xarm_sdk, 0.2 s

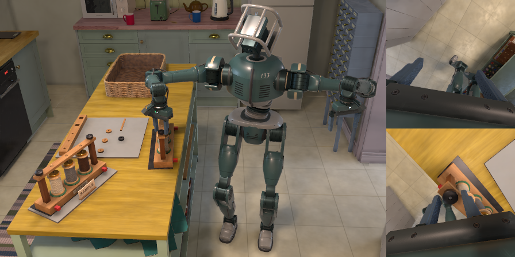R 491 -351 197, 0 0 -100, -23 -97 0, 44. L 289 441 219, 0 1 -100, 48 -87 -1, 110. Base. Camera 1982 285 1179, -81 -26 -52, -29 96 -3
right.set_servo_cartesian([490.9, -351.1, 197.0, 179.8, 0.1, -13.1])
right.set_gripper_position(337)
left.set_servo_cartesian([288.6, 441.1, 219.3, -179.5, -0.4, 29.0])
left.set_gripper_position(850)
base.move(0.0, 0.0, 0.0)

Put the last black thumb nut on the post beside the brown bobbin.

right.set_servo_cartesian([488.4, -355.9, 221.3, 179.9, 0.0, -12.6])
left.set_servo_cartesian([288.6, 441.3, 219.3, -179.6, -0.5, 29.0])
base.move(0.1, -0.1, 0.0)
